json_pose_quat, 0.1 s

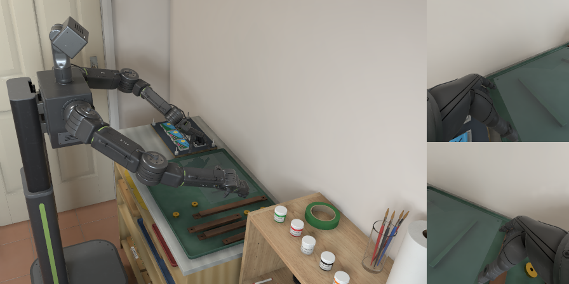R 622 -408 891, -1 42 -91, 100 1 0, 60, tips 12 -11 103, 13 87 104, 5 37 62, -8 34 55, -18 32 50. L 617 -52 892, 1 -42 -91, -100 -2 0, 61, tips 13 11 103, 13 -89 104, 6 -37 62, -8 -34 56, -18 -33 50. Base. Camera -126 -1619 2000, 39 76 -52, 90 -43 6
{"right": {"position": [0.622, -0.408, 0.891], "rotation": [0.155, -0.686, -0.695, -0.153], "gripper": 0.060, "thumb": [0.012, -0.011, 0.103], "index": [0.013, 0.087, 0.104], "middle": [0.005, 0.037, 0.062], "ring": [-0.008, 0.034, 0.055], "little": [-0.018, 0.032, 0.050]}, "left": {"position": [0.617, -0.052, 0.892], "rotation": [0.151, 0.697, -0.684, 0.153], "gripper": 0.061, "thumb": [0.013, 0.011, 0.103], "index": [0.013, -0.089, 0.104], "middle": [0.006, -0.037, 0.062], "ring": [-0.008, -0.034, 0.056], "little": [-0.018, -0.033, 0.050]}, "base": [0.000, 0.000, 0.000]}

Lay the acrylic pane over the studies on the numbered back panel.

{"right": {"position": [0.622, -0.407, 0.882], "thumb": [0.013, -0.011, 0.103], "index": [0.013, 0.089, 0.103], "little": [-0.018, 0.033, 0.049]}, "left": {"position": [0.616, -0.052, 0.882], "rotation": [0.150, 0.697, -0.684, 0.152], "gripper": 0.060, "index": [0.014, -0.089, 0.104], "ring": [-0.008, -0.033, 0.055]}}
